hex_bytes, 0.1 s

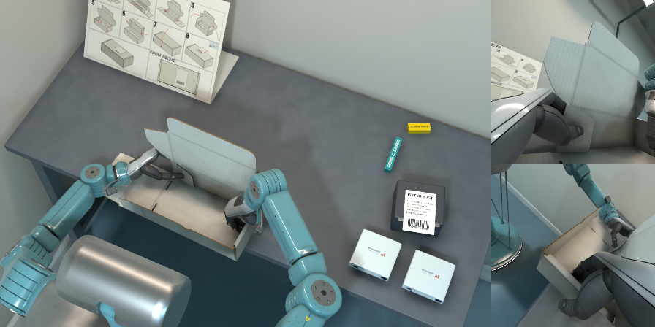R -15 1613 801, 27 95 -14, -87 30 40, 33, tips 15 22 124, 22 70 125, 5 70 125. L -190 1607 963, 91 31 -27, -39 49 -78, 1, tips 16 -40 123, 19 -59 126, 4 -53 124. Base. Camera 2454, -1 85 52, 100 1 0

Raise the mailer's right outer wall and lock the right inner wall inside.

8417E77807A981086396E7FF7E380280281C7FF7FE81C803800800800800800800FFF800800800800800800800800800800800800
